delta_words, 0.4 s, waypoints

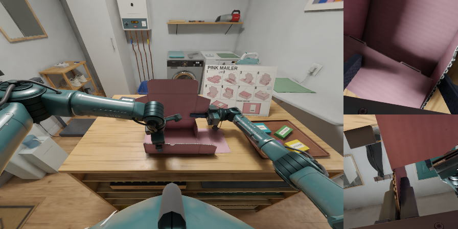R 104 374 449, -100 0 1, -1 1 -100, 3. L -57 419 339, -1 94 33, 13 33 -94, 110. Base. Head 0 40. Camera 484, 0 64 77, 100 0 0

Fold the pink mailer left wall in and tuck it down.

R left 4 down 7 near 3 tipnear 1 ccw 1 close 3 L left 23 down 29 near 3 tipnear 10 cw 7 open 1 B499500500
